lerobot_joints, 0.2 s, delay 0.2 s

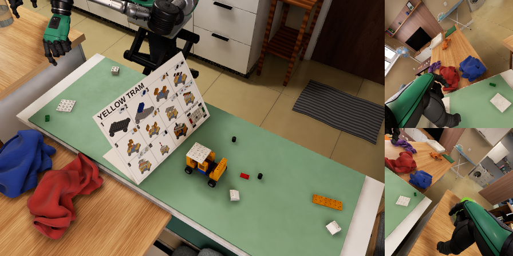R joints 88 58 -42 112 71 -102 41, 500 -247 334, 0 0 -100, 100 2 0, 47, tips 15 4 124, 15 89 125, 6 43 74, -10 40 66, -21 39 59. L joints 109 22 -73 78 60 -99 62, 616 75 327, -1 3 -100, -97 -24 1, 47, tips 15 -4 124, 15 -89 124, 6 -43 75, -10 -40 66, -21 -39 60. Torso joints 220. Base. Camera 1107 917 1017, -52 -33 -78, -54 84 0
{"right_j1.pos": 88.1, "right_j2.pos": 58.2, "right_j3.pos": -42.5, "right_j4.pos": 112.4, "right_j5.pos": 70.7, "right_j6.pos": -102.0, "right_j7.pos": 41.4, "right_grip.pos": 49, "right_thumb_x.pos": 15.3, "right_thumb_y.pos": 4.4, "right_thumb_z.pos": 124.3, "right_index_x.pos": 15.4, "right_index_y.pos": 89.4, "right_index_z.pos": 125.4, "right_middle_x.pos": 6.2, "right_middle_y.pos": 43.2, "right_middle_z.pos": 73.8, "right_ring_x.pos": -10.3, "right_ring_y.pos": 40.3, "right_ring_z.pos": 66.1, "right_little_x.pos": -21.1, "right_little_y.pos": 39.3, "right_little_z.pos": 59.2, "left_j1.pos": 109.4, "left_j2.pos": 21.6, "left_j3.pos": -73.2, "left_j4.pos": 77.6, "left_j5.pos": 60.0, "left_j6.pos": -98.9, "left_j7.pos": 62.0, "left_grip.pos": 49, "left_thumb_x.pos": 15.4, "left_thumb_y.pos": -4.4, "left_thumb_z.pos": 123.5, "left_index_x.pos": 15.3, "left_index_y.pos": -89.1, "left_index_z.pos": 123.7, "left_middle_x.pos": 6.3, "left_middle_y.pos": -43.3, "left_middle_z.pos": 74.7, "left_ring_x.pos": -9.5, "left_ring_y.pos": -40.1, "left_ring_z.pos": 66.0, "left_little_x.pos": -21.5, "left_little_y.pos": -39.1, "left_little_z.pos": 60.0, "t1.pos": 220.0, "forward.pos": 0.0, "left.pos": 0.0, "turn_left.pos": 0.0}

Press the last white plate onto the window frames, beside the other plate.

{"right_j1.pos": 88.5, "right_j2.pos": 58.0, "right_j3.pos": -42.4, "right_j4.pos": 112.3, "right_j5.pos": 70.8, "right_j6.pos": -102.4, "right_j7.pos": 41.4, "right_grip.pos": 49, "right_thumb_x.pos": 15.5, "right_thumb_y.pos": 4.7, "right_thumb_z.pos": 124.4, "right_index_x.pos": 14.7, "right_index_y.pos": 89.7, "right_index_z.pos": 125.3, "right_middle_x.pos": 6.2, "right_middle_y.pos": 43.3, "right_middle_z.pos": 73.4, "right_ring_x.pos": -10.3, "right_ring_y.pos": 40.3, "right_ring_z.pos": 66.0, "right_little_x.pos": -20.7, "right_little_y.pos": 39.3, "right_little_z.pos": 59.4, "left_j1.pos": 109.8, "left_j2.pos": 7.0, "left_j3.pos": -77.4, "left_j4.pos": 66.1, "left_j5.pos": 58.4, "left_j6.pos": -96.8, "left_j7.pos": 69.2, "left_grip.pos": 49, "left_thumb_x.pos": 15.3, "left_thumb_y.pos": -4.9, "left_thumb_z.pos": 123.4, "left_index_x.pos": 15.3, "left_index_y.pos": -89.1, "left_index_z.pos": 123.7, "left_middle_x.pos": 6.3, "left_middle_y.pos": -43.3, "left_middle_z.pos": 74.8, "left_ring_x.pos": -9.5, "left_ring_y.pos": -40.1, "left_ring_z.pos": 66.0, "left_little_x.pos": -21.1, "left_little_y.pos": -38.3, "left_little_z.pos": 59.5, "t1.pos": 218.2, "forward.pos": 0.0, "left.pos": 0.1, "turn_left.pos": 0.0}
